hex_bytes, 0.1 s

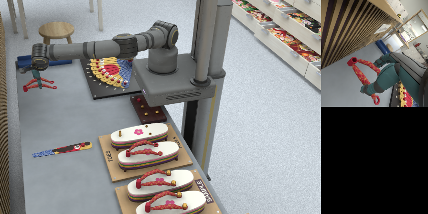R -476 858 1301, -1 100 1, -46 -2 89, 60, tips 13 3 104, 17 74 105, 4 76 105. Base. Camera 984, 3 60 80, 100 -5 0

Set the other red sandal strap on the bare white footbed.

7FC80480A7FD80083E71A800800800800800800800800800800800800
